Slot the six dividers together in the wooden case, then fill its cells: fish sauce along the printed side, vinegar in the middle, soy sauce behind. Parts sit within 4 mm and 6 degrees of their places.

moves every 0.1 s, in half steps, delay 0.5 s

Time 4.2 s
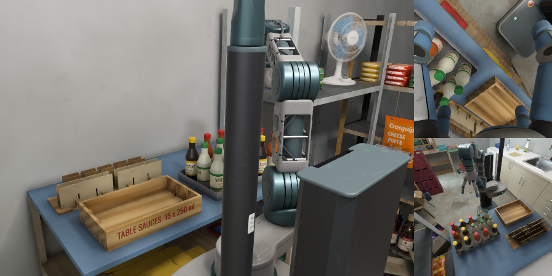C519 R546570518500600500426500432161t500407658i593500658m500593658r407500658e553531451

hold
R500494500
R500480500e500482500
R500464500e500464500
R500452500e499456502
R500450500e499458504
R500456500e499458502
R500464500e501458498
R500478500e502466494
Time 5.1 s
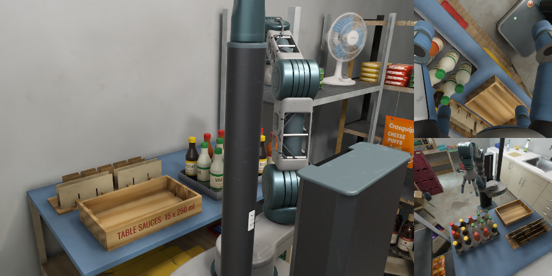C519 R546567518500600500426500432161t500407658i593500658m500593658r407500658e553530451

hold
hold
hold
hold
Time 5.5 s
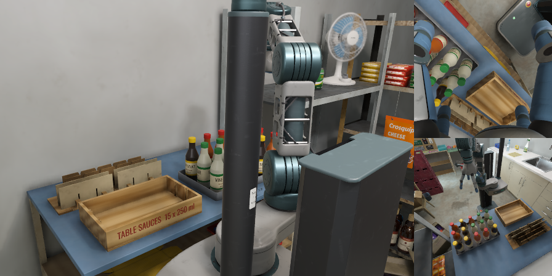C519 R547557518500600500426500432161t500407658i593500658m500593658r407500658e553521452

hold
R500500500 B496500503
B487500510
B474500519
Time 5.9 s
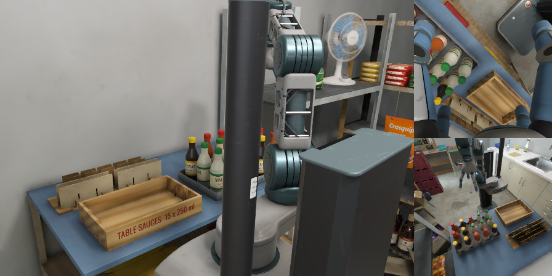C519 R547555518500600500426500432161t500407658i593500658m500593658r407500658e553516451

B462499528
R501498496 B452498536
B445498541
B440498542
B438498543
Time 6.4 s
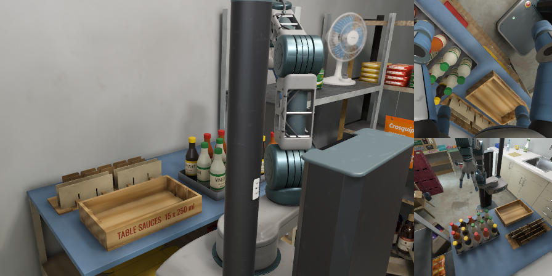C519 R547555517500600500427500432161t500407658i593500658m500593658r407500658e554517450

R500500500 B440498543
B445498540
B452498535
B462499527
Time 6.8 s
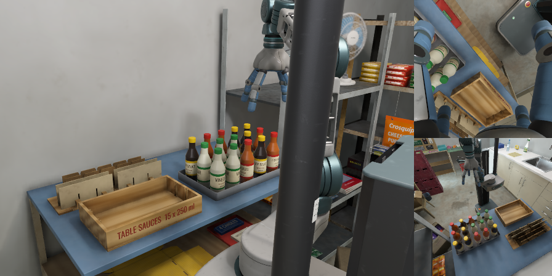C519 R549555503500600500435500424161t500407658i593500658m500593658r407500658e564517437

R499500502 B474499518
B486499509
B496500499
B501500489
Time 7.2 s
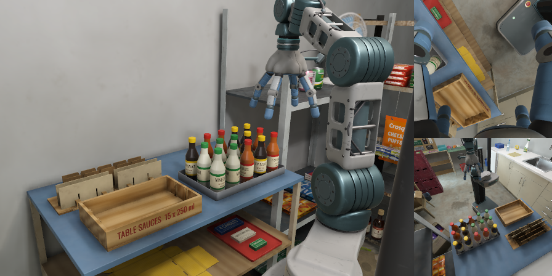C519 R556555485500600500445500416161t500407658i593500658m500593658r407500658e578517422

B501500479
R502500501 B501500470
R504500499 B501500461
R502500501 B501500453
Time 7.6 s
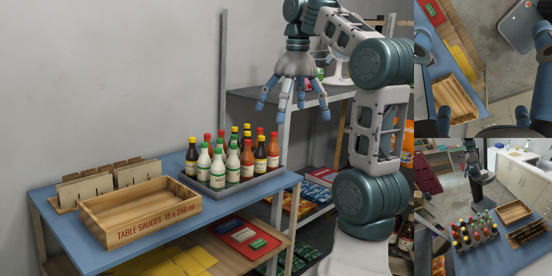C519 R559555477500600500451500413161t500407658i593500658m500593658r407500658e585517416

B501500445
B501500439
B502500433
R500500500 B502500429
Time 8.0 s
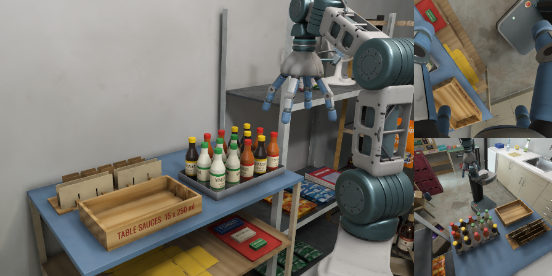C519 R565555479500600500446500416161t500407658i593500658m500593658r407500658e588517416

B501500425
B501500422
B502499420
R500500500 B502500420
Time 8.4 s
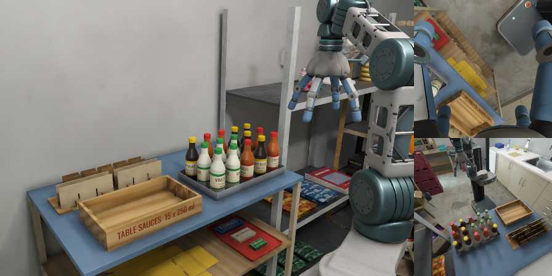C519 R584555480500600500433500426161t500407658i593500658m500593658r407500658e596517415

B501500422
B501499424
B501499428
B501500433
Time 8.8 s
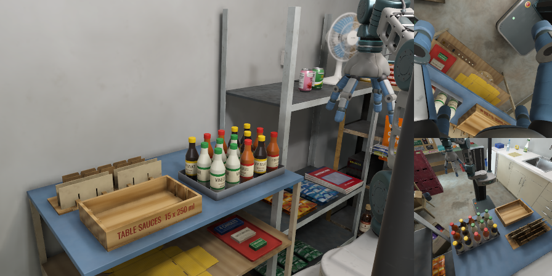C519 R609555478500600500418500443161t500407658i593500658m500593658r407500658e606517411

B501500439
B501500445
B501500453
R498500501 B501500461
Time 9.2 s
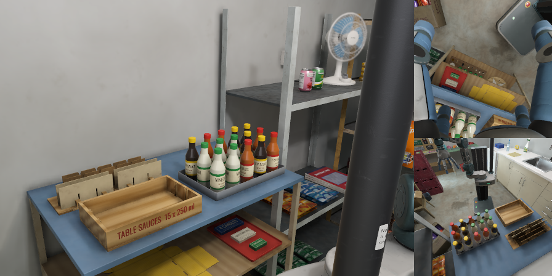C519 R635555468500600500406500465161t500407658i593500658m500593658r407500658e615517404

B501500470
B500500480
B500500490
B503500500
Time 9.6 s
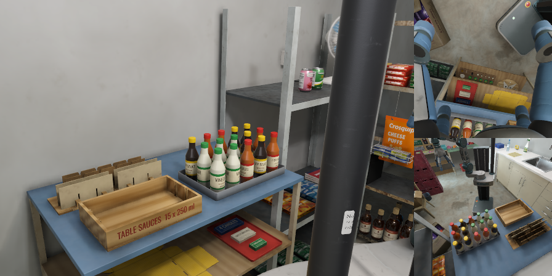C519 R653555457500600500401500483161t500407658i593500658m500593658r407500658e621517397

R499500502 B510500512
B521500526
R498500506 B532501539
R496500507 B542502549
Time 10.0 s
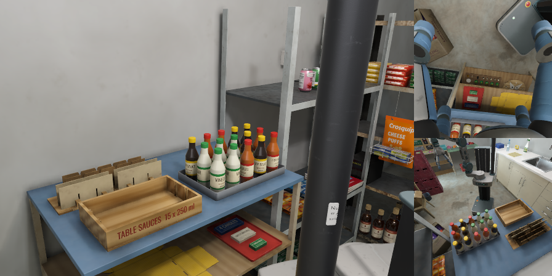C519 R661555450500600500400500493161t500407658i593500658m500593658r407500658e624517394

B550502557
B557503563
B561504570
B564504573
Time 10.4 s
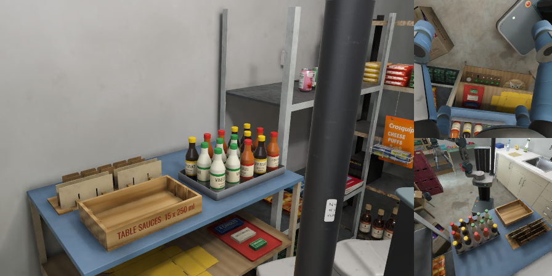C519 R658555456500600500400500491161t500407658i593500658m500593658r407500658e623517400

B565504572
B564504571
R498500499 B560504568
B555504561
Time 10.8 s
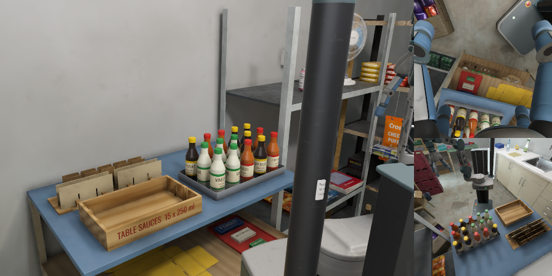C519 R639555490500600500403500474161t500407658i593500658m500593658r407500658e614517428

B548503552
B539502541
B529501530
R505498497 B518501519
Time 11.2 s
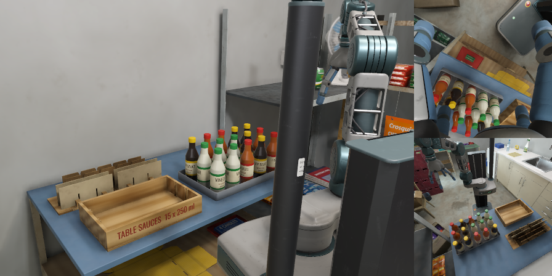C519 R606555528500600500412500453161t500407658i593500658m500593658r407500658e595517462

B508501507
R505500497
R503500497
hold
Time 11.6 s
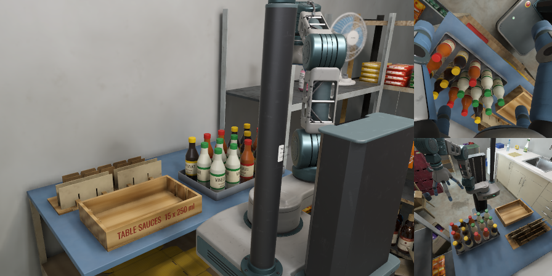C519 R575555551500600500421500439161t500407658i593500658m500593658r407500658e576517484

hold
hold
hold
R485504500500502500500t500512500i488500500m500488500r512500500 B500500500
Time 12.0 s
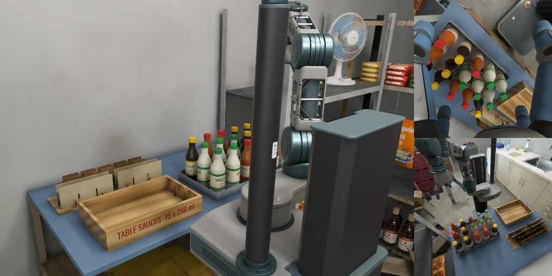C519 R569555556500600500423500436161t500407658i593500658m500593658r407500658e572517489

R467512500500504500500
R440522499500508500500t500511499i489500499m500489499r511500499
R416530499500510500500t500510499i490500499m500490499r510500499
R399536498500512500500t500512500i489500500m500489500r511500500
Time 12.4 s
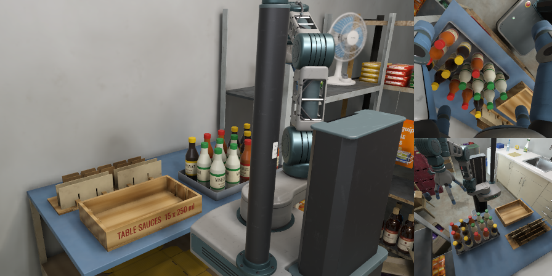C519 R569555555500600500423500436161t500407658i593500658m500593658r407500658e572517488

R393538497500514500500t500513500i488500500m500488500r512500500
R393540497499514502500t500513500i488500500m500488500r512500500
R393540499499514502500t500512500i488500500m500488500r512500500
R393538499500514500500t500512500i488500500m500488500r512500500
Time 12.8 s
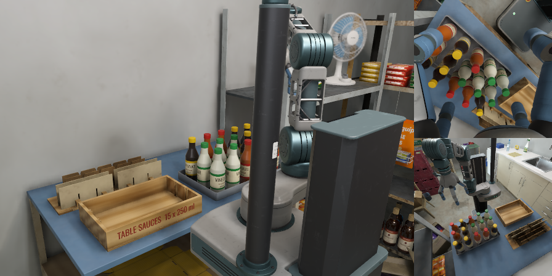C519 R560559555500600500420500440142t500420657i581500658m500581658r419500658e571516488

R391538498502514501500t500512500i488500500m500488500r512500500
R391538498502514501500t500512500i488500500m500488500r512500500
R391538498500514500500t500512500i488500500m500488500r512500500
R391538498499514502500t500512500i488500500m500488500r512500500
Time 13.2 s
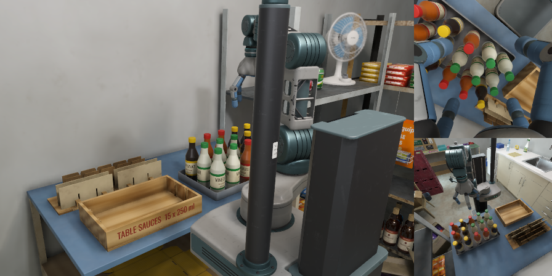C519 R538567555500600500414500448112t500436657i567500658m500567658r433500658e566516489

R393538499501514502500t500512500i488500500m500488500r512500500
R393538497501514502500t500512500i488500500m500487500r512500500
R393540499500514500500t500512500i487500500m500487500r513500500
R393540499499514502500t500512500i487500500m500487500r513500500
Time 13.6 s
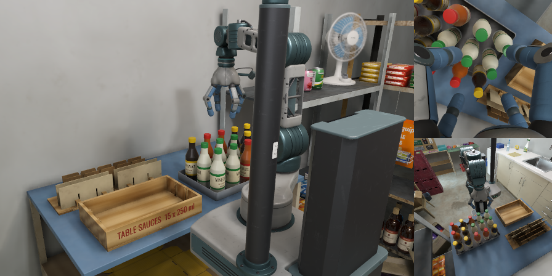C519 R514576554501600500409501458083t500451657i553500658m500553658r447500658e557516495

R393540499501514502500t500512500i487500500m500487500r513500500e429518535
R393538497501512502500t500505500i487500500m500487500r513500500
R393538499499514502500t500505500i492500500m500494500r508500500
R393540499499514502500t500503500i494500500m500494500r506500500
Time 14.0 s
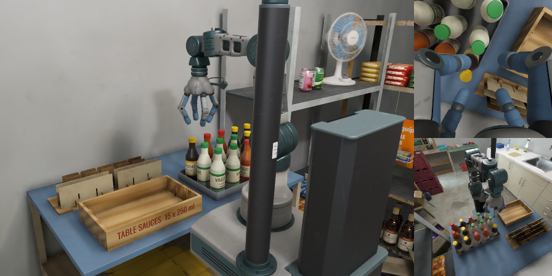C519 R491584554501600500405500468053t500466658i539500658m500538658r461500658e544517503

R393540499502514501500t500504499i495500498m500495498r505500498
R393540499502514501500t500510495i486500493m500485493r514500493
R393540499501514502500t500501500i499500500m500498500r501500500
R393540499501514502500
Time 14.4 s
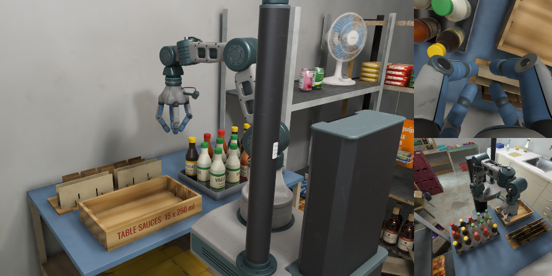C519 R468593553500600500402500478027t500478658i524500658m500523658r476500658e528521510

R395538499501514502500
R393540499502514501500t500498501
R393540499500514500500
R397538500501514502500m500501500
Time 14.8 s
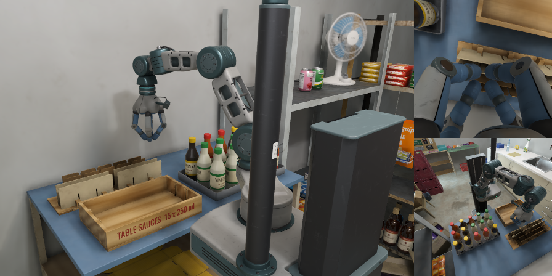C519 R444601553501600500401501489010t500486655i514500654m500514655r486500655e508527515

R407534500501512502500
R432524501501508502500
R456516501501506502500
R481506503
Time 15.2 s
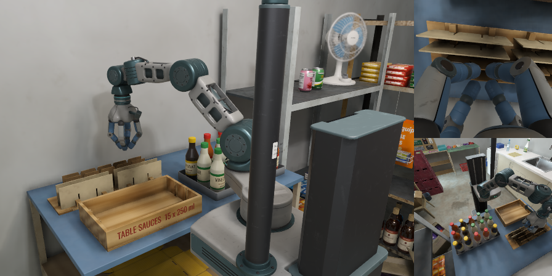C519 R421610552501600500400501499017t500482657i519500657m500518657r481500657e487537518

hold
hold
hold
hold
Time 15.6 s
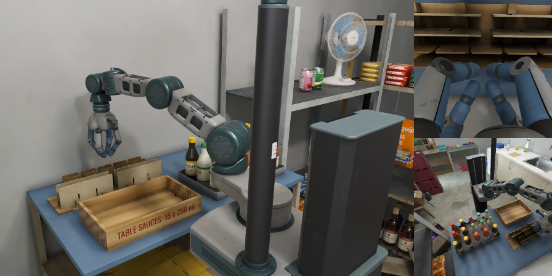C519 R404617552501600499400501507018t500482657i519500657m500519657r481500657e468551518

hold
R499514502
R499530504
R499542504
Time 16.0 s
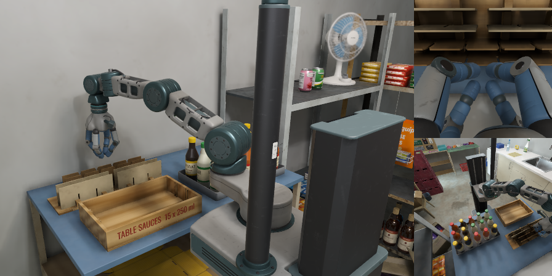C519 R402617552500600500400500508018t500482657i519500657m500519657r481500657e466554517

R499546502
R500540500
R501530498
R500518500
R500512500t500505500i495500500m500495500r505500500
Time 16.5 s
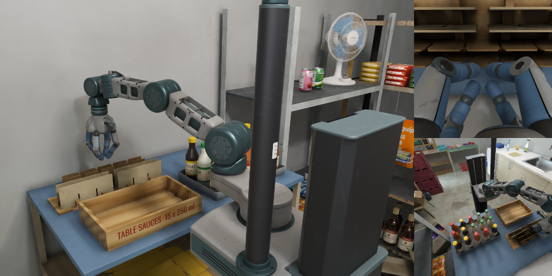C519 R402620553500600500400500508018t500482657i519500657m500519657r481500657e466555518

R500508500
R500506500t500505500i495500500m500495500r505500500
Rt500505500i495500500m500495500r505500500
Rt500500499i495500500m500499500r501500500
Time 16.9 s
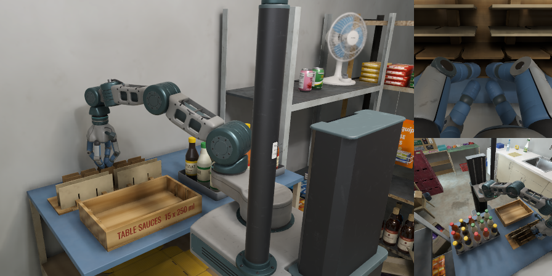C519 R402629553500600500400500508018t500482657i519500657m500519657r481500657e465556518

Rt500506496i491500495m500490495r510500495
Rt500518489i474500482m500473482r527500482
R500498500t500528481i461500467m500460467r540500467
R500486500t500528479i460500464m500459464r541500464
